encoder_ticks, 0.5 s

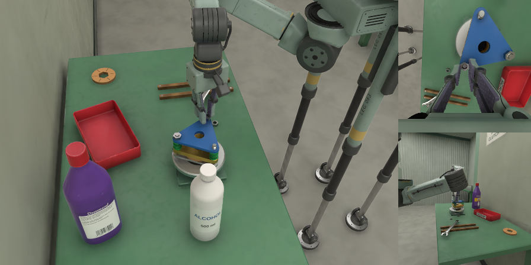R joints 46 106 -68 116 -65 102 -23, 603 110 144, 0 0 -100, 99 16 0, 17. Torso joints 512. Base. Camera 847 765 816, -22 -64 -73, -95 31 2
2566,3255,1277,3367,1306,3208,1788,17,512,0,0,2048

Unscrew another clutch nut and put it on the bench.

2558,3258,1276,3355,1306,3211,1270,12,511,0,0,2048
